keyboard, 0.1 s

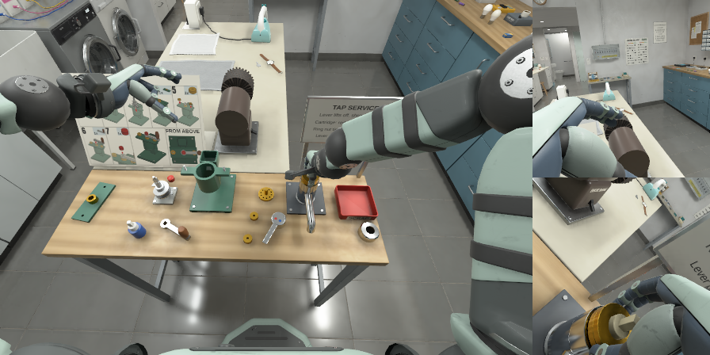R 124 524 397, -1 100 0, 4 0 100, 41, tips 13 12 104, 20 65 105, 5 66 105, -8 34 51. L -180 270 398, 73 64 24, 10 24 -97, 81, tips 13 11 103, 20 -89 104, 5 -89 105, -8 -34 55. Base. Head 0 53. Camera 644, 0 80 60, 100 0 0

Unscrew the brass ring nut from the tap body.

R> q11 x15
